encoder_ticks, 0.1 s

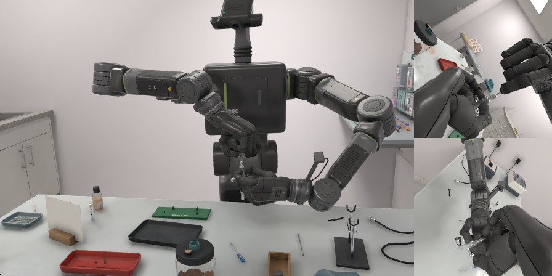R joints 104 36 -100 99 114 -50 -18, 449 -32 211, -2 4 -100, 25 97 4, 6, tips 18 32 106, 18 62 108, 6 44 74, -9 41 65, -22 39 58. L joints 78 27 -114 75 -147 -57 -38, 437 -41 177, -65 -73 21, -75 67 2, 0, tips 18 -36 106, 19 -55 108, 7 -45 62, -11 -43 55, -23 -42 51. Torso joints 370. Base. Camera 1377 -72 502, -97 -5 -24, -4 100 -4
3234,2461,914,3179,3345,1482,1841,6,18,32,106,18,62,108,6,44,74,-9,41,65,-22,39,58,2936,2361,755,2902,376,1395,1621,0,18,-36,106,19,-55,108,7,-45,62,-11,-43,55,-23,-42,51,370,0,0,2048

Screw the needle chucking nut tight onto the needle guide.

3149,2406,1014,3044,3475,1300,1501,6,18,31,106,18,62,108,6,44,74,-9,41,65,-21,40,59,2936,2361,755,2903,376,1395,1621,0,20,-55,95,24,-35,90,7,-45,62,-11,-43,55,-22,-42,50,370,0,0,2048
